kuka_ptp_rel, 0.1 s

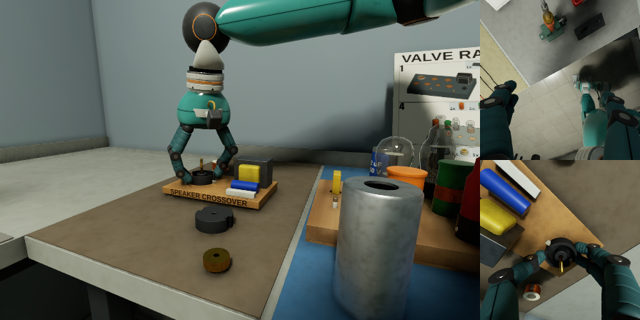R joints 111 75 -82 105 85 -76 -20, 561 -238 35, 19 -3 -98, 21 98 1, 42, tips 0 -30 145, 12 29 147, -12 30 147. L joints 59 133 -5 113 -44 98 -60, 342 360 293, 0 0 -100, 0 -100 0, 126, tips 0 75 145, 12 -74 147, -12 -74 147. Torso joints 355. Base. Head -34 12. Camera 168 -53 149, 81 -55 -21, -57 -82 0

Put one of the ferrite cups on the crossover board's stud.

R: PTP_REL {A1 0.07, A2 0.07, A3 0.06, A4 0.03, A5 0.09, A6 -0.10, A7 -0.04}
R: GRIP(43.7)
R: SET_index({index_x 0.0, index_y 3.0, index_z 0.0})
R: SET_middle({middle_x 0.0, middle_y 3.0, middle_z 0.0})
